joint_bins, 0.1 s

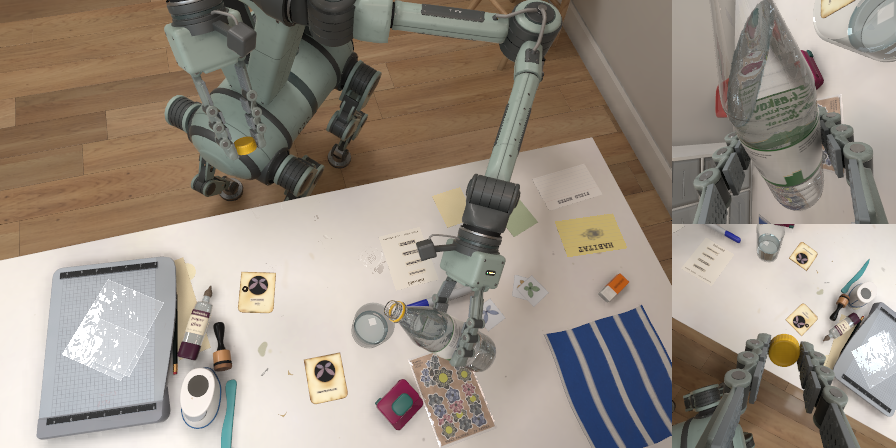R joints 123 -4 -76 87 -79 78 -146, 413 264 269, 30 43 -85, 89 -45 9, 30. L joints 85 116 -84 108 -100 34 -46, 473 665 96, 81 24 -54, -31 -60 -74, 59. Torso joints 199. Camera 654 531 810, -34 -15 -93, -51 86 5

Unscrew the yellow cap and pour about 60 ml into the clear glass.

128 128 128 128 128 128 128 44 127 127 125 128 119 125 136 118 128
